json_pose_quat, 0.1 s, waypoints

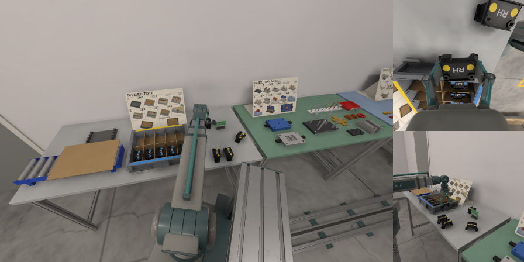R 165 -508 107, 0 0 -100, -60 80 0, 69. Base. Camera -19 93 799, 23 -67 -70, -95 -32 0
{"arm": {"position": [0.165, -0.508, 0.107], "rotation": [0.000, -0.314, 0.950, 0.002], "gripper": 0.069}, "base": [0.000, 0.000, 0.000]}

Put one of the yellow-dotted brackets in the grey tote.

{"arm": {"position": [0.267, -0.536, 0.128], "rotation": [0.000, -0.311, 0.950, 0.002], "gripper": 0.058}}
